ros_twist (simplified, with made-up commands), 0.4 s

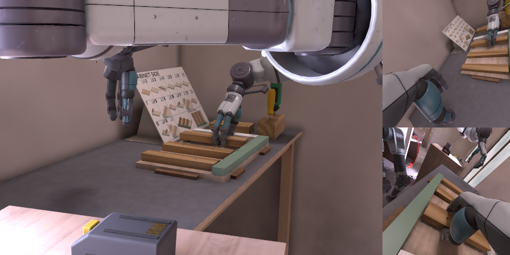R 629 -255 894, 5 8 -100, -22 97 7, 44, tips 20 42 152, 30 105 155, 7 108 154. L 531 278 1064, 0 0 -100, -91 40 0, 60, tips 21 -18 154, 29 -98 155, 6 -98 154. Base. Camera -310 905 1259, 68 -70 -21, -72 -69 0

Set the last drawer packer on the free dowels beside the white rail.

right_twist: {linear: {x: 0.000, y: 0.000, z: 0.000}, angular: {x: 0.00, y: 0.00, z: 0.00}}
right_gripper: {position: 0.060}
right_thumb: {thumb_x: -0.009, thumb_y: -0.078, thumb_z: 0.031}
right_index: {index_x: -0.001, index_y: 0.062, index_z: 0.009}
right_middle: {middle_x: 0.003, middle_y: 0.075, middle_z: 0.002}
left_twist: {linear: {x: 0.000, y: 0.000, z: 0.000}, angular: {x: 0.00, y: 0.00, z: 0.00}}
left_gripper: {position: 0.059}
left_thumb: {thumb_x: 0.000, thumb_y: 0.000, thumb_z: 0.000}
left_index: {index_x: 0.000, index_y: 0.000, index_z: 0.000}
left_middle: {middle_x: 0.000, middle_y: 0.000, middle_z: 0.000}
cmd_vel: {linear: {x: 0.000, y: 0.000}, angular: {z: 0.000}}
